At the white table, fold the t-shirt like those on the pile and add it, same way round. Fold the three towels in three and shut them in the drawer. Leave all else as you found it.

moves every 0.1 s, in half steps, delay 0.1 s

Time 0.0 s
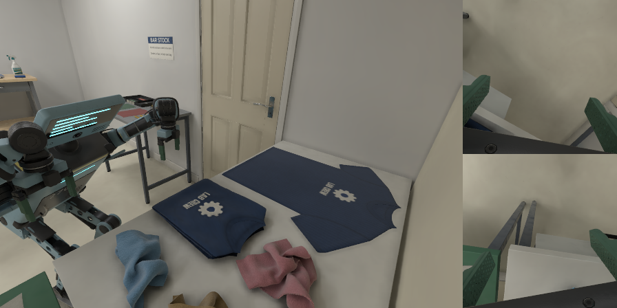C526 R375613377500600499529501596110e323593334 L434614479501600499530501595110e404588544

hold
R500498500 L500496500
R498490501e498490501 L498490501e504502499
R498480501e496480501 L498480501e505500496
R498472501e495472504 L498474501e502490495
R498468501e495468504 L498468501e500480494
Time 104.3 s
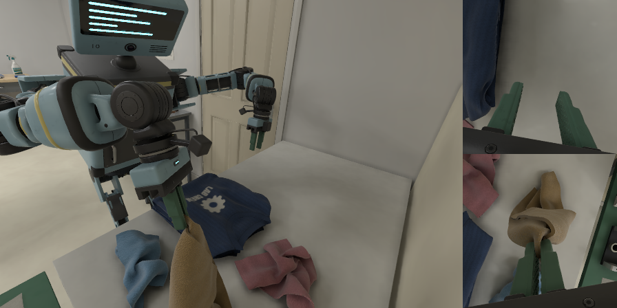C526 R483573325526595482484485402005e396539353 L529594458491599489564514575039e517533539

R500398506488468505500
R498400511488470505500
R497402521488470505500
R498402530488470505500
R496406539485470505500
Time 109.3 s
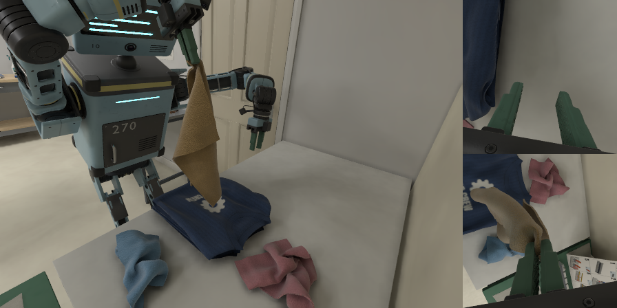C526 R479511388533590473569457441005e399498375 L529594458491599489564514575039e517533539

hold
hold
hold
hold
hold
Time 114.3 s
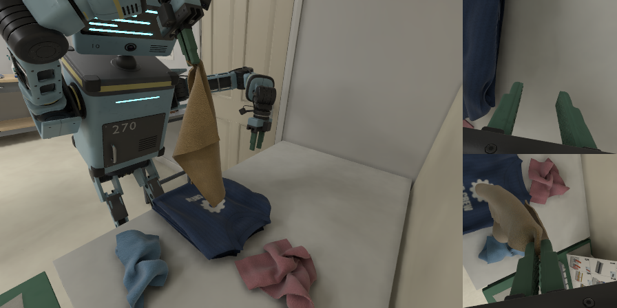C526 R479511388533590473569457441005e399498375 L529594458491599489564514575039e517533539

B500502500
B501505499
B503508497
B504512496
B505515495
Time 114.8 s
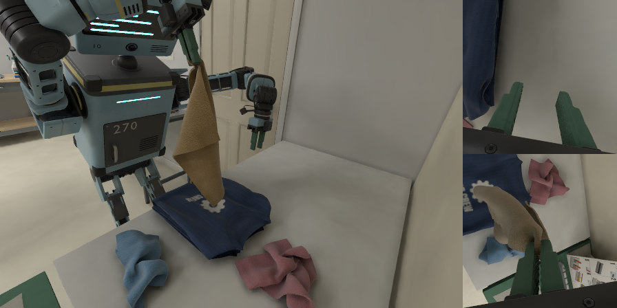C526 R480511389533590473569457441005e401498376 L531594459492599489565514575039e519533540

B506519494
B507522493
B508525492
B509527492
B510530491
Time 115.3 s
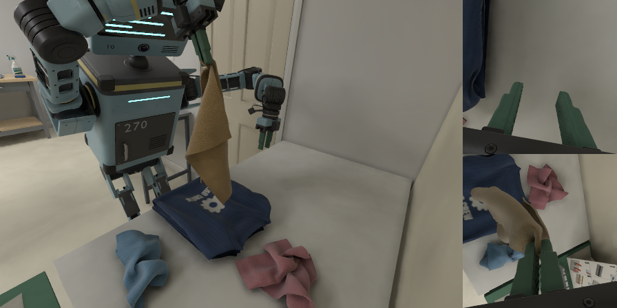C526 R488511393532590472567457440005e408498382 L540594461491599490567514573039e530533542

B510532490
B511534489
R502500501 B512536489
B512537488
B512538488
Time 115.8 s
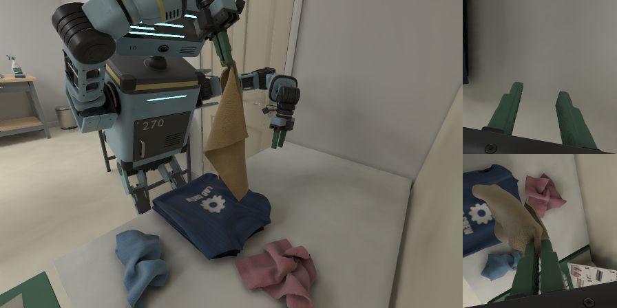C526 R500511398531590471565457437005e420498390 L555594465491599490569514571039e548533546

B512539488
B513539488
B513538488
B513538488
B512538488
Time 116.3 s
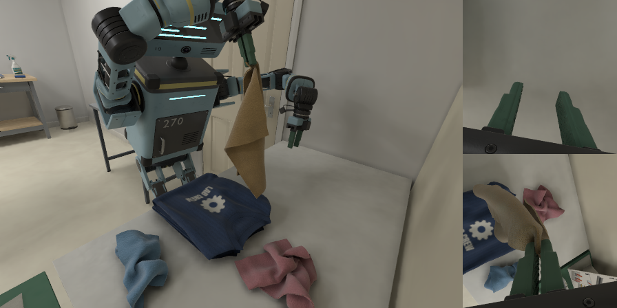C526 R516511404530590469562457434005e435498400 L573594468490599490572514568039e570533550

B512537489
B511535489
B511533490
B510531490
B509529491
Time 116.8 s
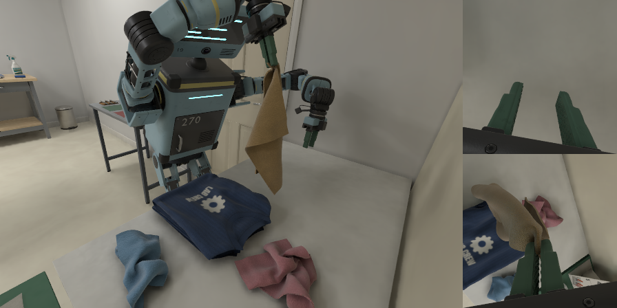C526 R530511409528590468559457432005e449498408 L590594471490599491575514564039e590533552

B508527491
B508524493
B507521494
B506518494
B504514495
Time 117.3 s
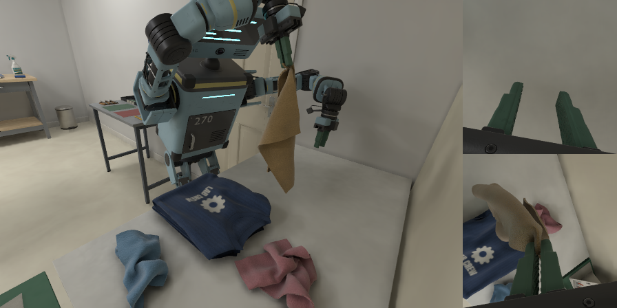C526 R541511412527590467557457430005e459498414 L603594472490599491577514562039e605533554

B503511497
B502507498
B502504499
hold
hold
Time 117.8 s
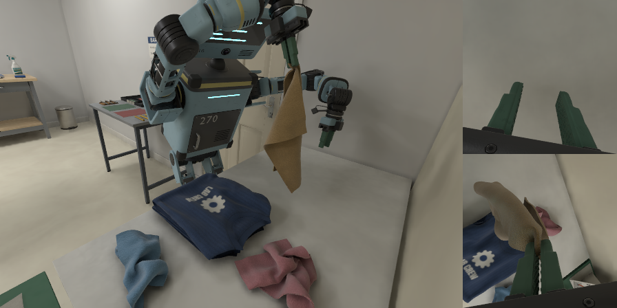C526 R545511414527590467557457429005e463498416 L607594472489599491578514561039e611533554

hold
hold
hold
hold
hold
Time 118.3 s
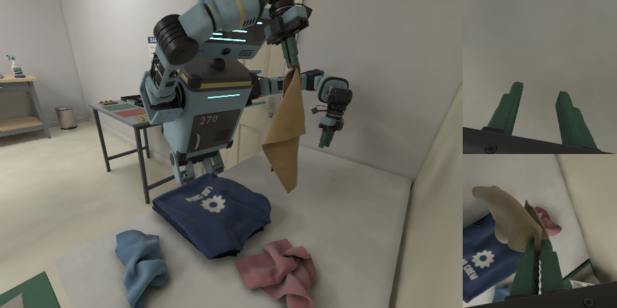C526 R544511413527590467557457429005e463498416 L607594472490599491578514561039e611533554

hold
hold
hold
hold
hold
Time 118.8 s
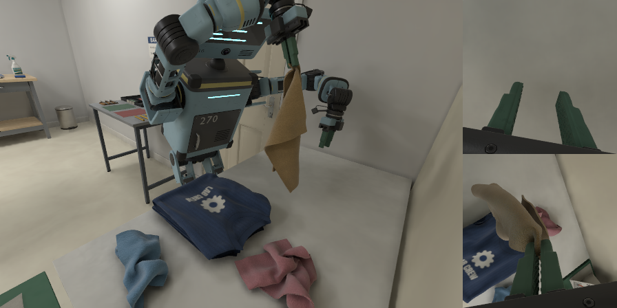C526 R544511413527590467557457429005e463498416 L607594472490599491578514561039e611533554

hold
hold
hold
hold
hold
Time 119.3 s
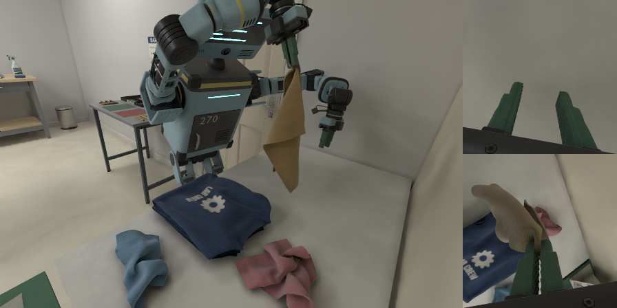C526 R544511413527590467557457429005e463498416 L607594472490599491578514561039e611533554

hold
hold
hold
hold
hold
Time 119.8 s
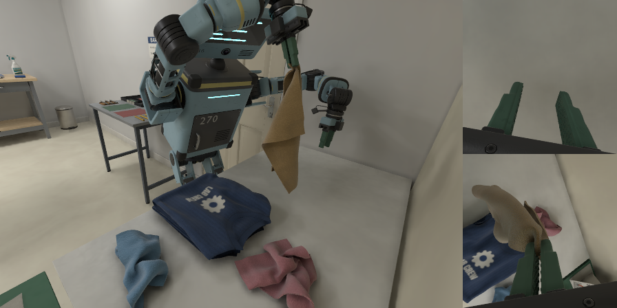C526 R544511413527590467557457429005e463498416 L607594472490599491578514561039e611533554

hold
hold
hold
hold
hold
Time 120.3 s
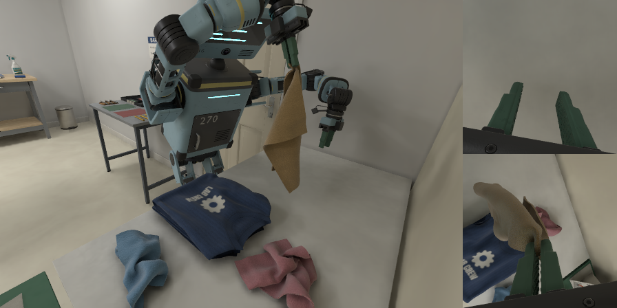C526 R544511413527590467557457429005e463498416 L607594472490599491578514561039e611533554

hold
hold
hold
hold
hold
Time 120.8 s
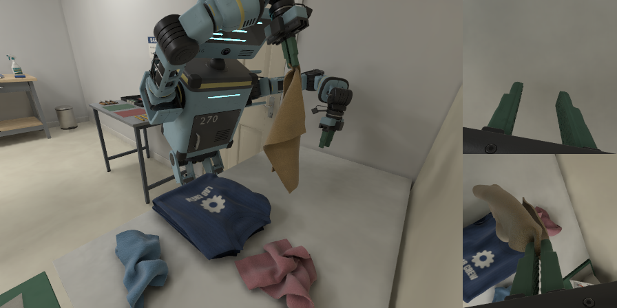C526 R544511413527590467557457429005e463498416 L607594472490599491578514561039e611533554

hold
hold
hold
hold
hold
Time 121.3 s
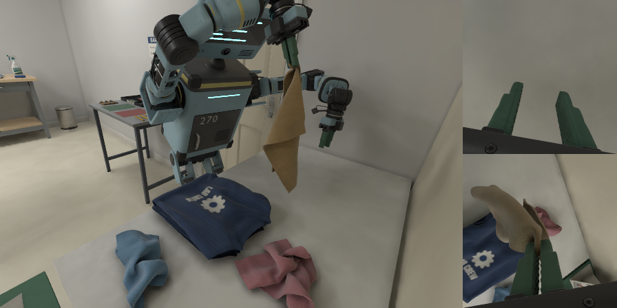C526 R544511413527590467557457429005e463498416 L607594472490599491578514561039e611533554

hold
hold
hold
hold
L498498499503494504500
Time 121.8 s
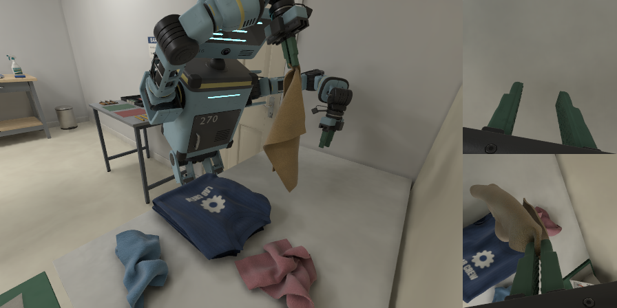C526 R544511413527590467557457429005e463498416 L607594472490599491578514561039e611533554

L497496498505488507503
L495494497508482509500
L496492495511478513500
L494490494512474516500
L494490494513472517500
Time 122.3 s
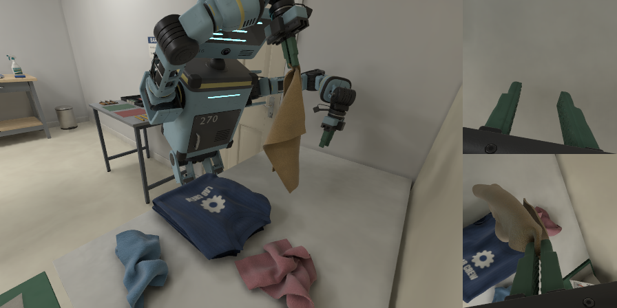C526 R544511413527590467557457429005e463498416 L606592472483598495568515571042e611533551

L493490496514472517500
L492490493513472519500
L492488493513472519503
L492488493513474519500
L491488492514474517500
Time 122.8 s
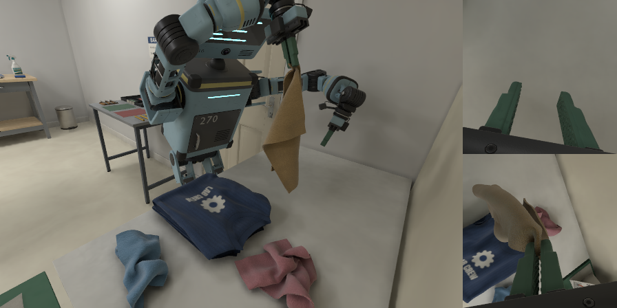C526 R544511413527590467557457429005e463498416 L604590470467594501545515588045e611533546

L491488492513472519500e499498486
L492488491513472519500e498498487
L490488490513474519503e499502486
L490486490512476520500e499502486
L490488490513474521500
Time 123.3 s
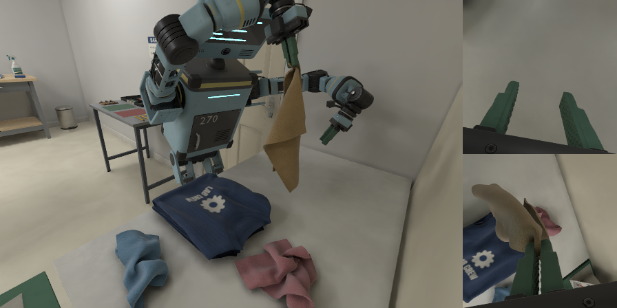C526 R544511414527590467557457429005e463498416 L602586468451587501519509598048e610533542

L488484489512474520500
L486484488511476522503
L486482488510476524500
L486484485508476523500
L486484485502476524500
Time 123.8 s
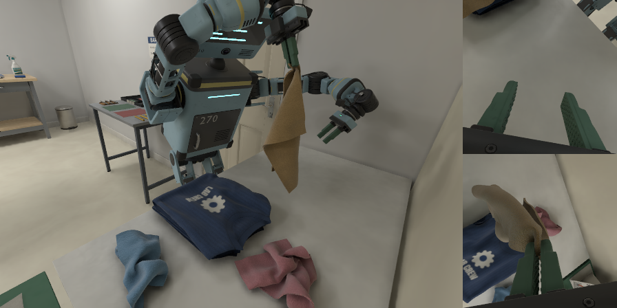C526 R544511413527590467557457429005e463498416 L598582465434575497495500600051e610535539

L486484485500474525503
L485484487495474525500
L483484486493474524500
L483486486492476523500
L483486486489476524500
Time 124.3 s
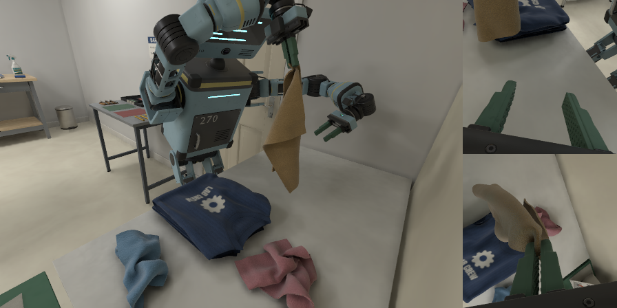C526 R544511413527590467557457429005e463498416 L594578461422558479472497596054e611539545

L485486487487476523500e502514542
L486486488487476523503e501512539
L486484488486476522500
L486486488485476523500
L486486488483476522500
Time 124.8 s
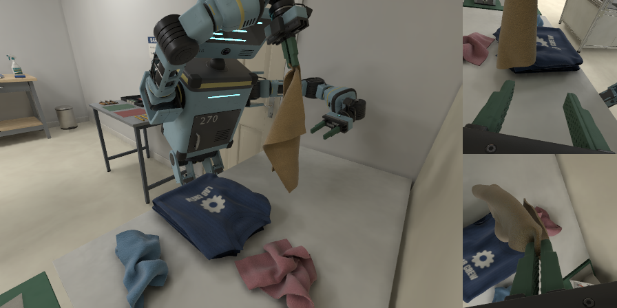C526 R544511413527590467557457429005e463498416 L590574457419538456452499588057e612543555

L486486488484476521500
L488486489485478519500
L490488490485480519503
L491490492487484515500
L493492496490488510500
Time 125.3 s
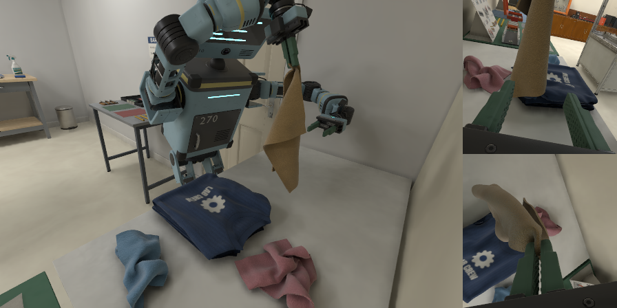C526 R544511413527590467557457429005e463498416 L587570454425514435435500576060e611549564

L497496498494494506500
hold
hold
hold
hold
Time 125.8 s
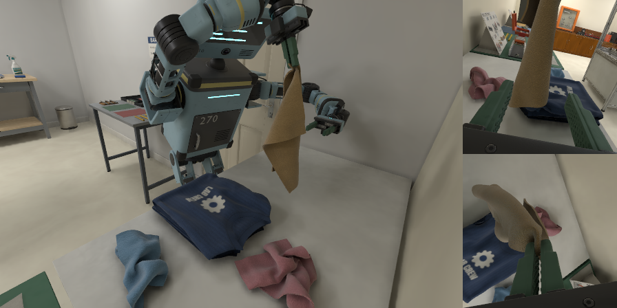C526 R544511413527590467557457429005e463498416 L586569453428507431431500572060e611551566

hold
L498496487500500500497
L496492470500500500494
L493488452499502502500
L492486441499502502496
L492486436499502502500e505494434
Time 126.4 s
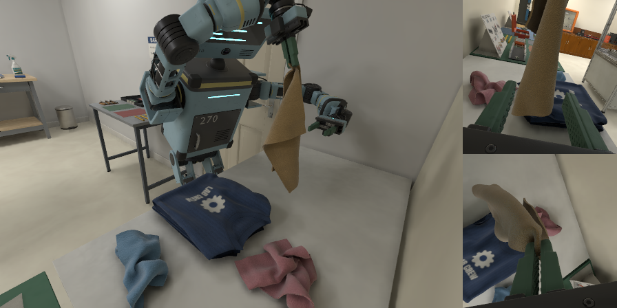C526 R544511413527590467557457429005e463498416 L584567446427506432432500573051e612551560

L492484436497502501496e502492435
L491484435497502501500
L491484438
L494488449499500502500
L496492463
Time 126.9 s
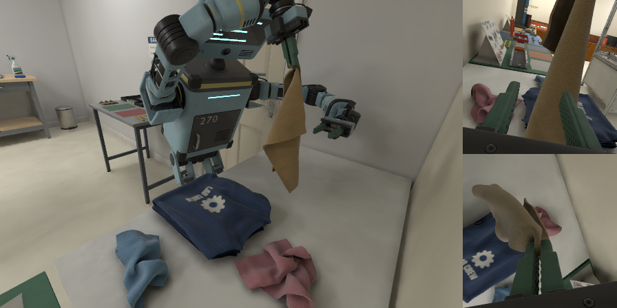C526 R544511413527590467557457429005e464498416 L582563429426504433433500574046e612550543

L496496482499500502500
hold
hold
L502500501
L500498500
L491480500
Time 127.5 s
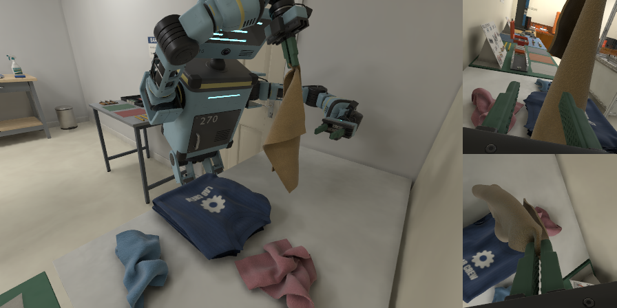C526 R544511413527590467557457429005e464498416 L582562425426503433433500574046e611551538

L485462498
L480452498
L480452498e500472500
L480452498e499468502
L480456498
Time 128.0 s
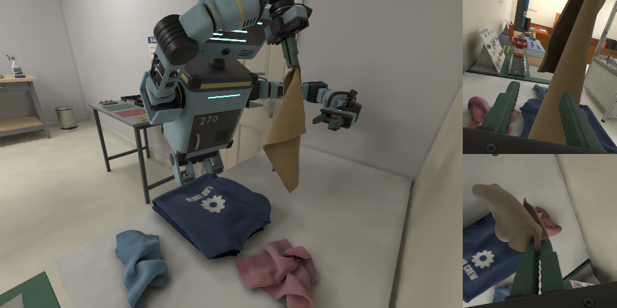C526 R544511413527590467557457429005e463498416 L577551425426503433433500574046e611546538

L488474498
hold
L500500500
hold
L500500500500500500497
L497504494500504500500
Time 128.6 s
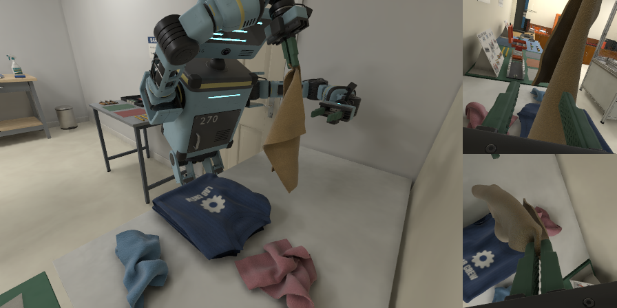C526 R545511413527590467557457429005e463498416 L575547425426503433433500574046e611543538

L490510485498508499494
L483516477497514501500
L475518472498516503497
L472516468498516503500
L469514469499514502500
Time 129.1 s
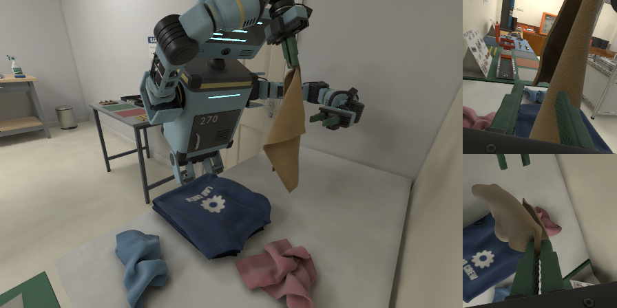C526 R545511413527590467557457429005e463498416 L571550419419501441441500581037e609545530

L468512468499508502500
L466508467
L465504469e488498468
L463504472500500500497
L461502476
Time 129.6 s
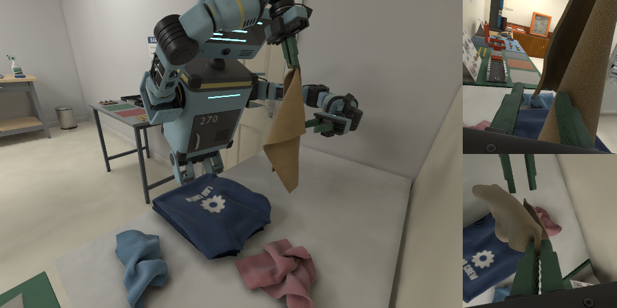C526 R544511413527590467557457429005e463498416 L562552411416500446446500584037e606548518

L462502478
L469502482
L477502487
L487500495
hold
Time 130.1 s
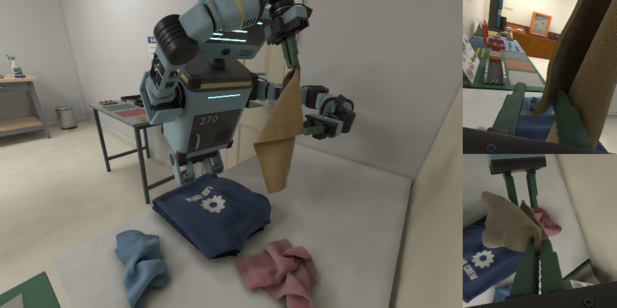C526 R544511413527590467557457429005e463498416 L553553406416500446446500584034e603548513

hold
L500500500500500500466
L500500500
hold
hold
